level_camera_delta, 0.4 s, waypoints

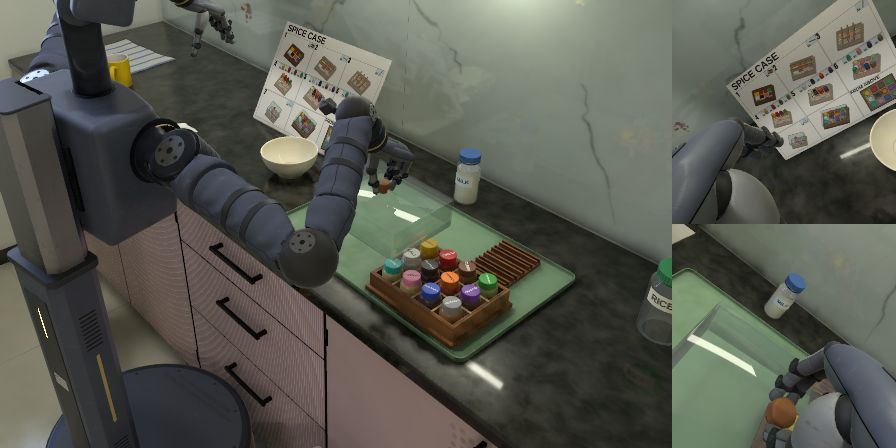R 97 764 1244, -4 100 1, 75 2 66, 20, tips 15 28 124, 24 63 125, 6 63 125, -10 42 56, -22 42 51. L -302 627 1673, 0 100 0, -64 0 -77, 96, tips 15 12 123, 21 -106 124, 4 -106 125, -13 -107 122, -28 -104 102. Base. Camera 960, 0 57 82, 100 0 0

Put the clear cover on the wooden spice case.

R612506380500500505485t501517495i499493498m500492497r500500501l500500500 L500499500500500500500 B500500500
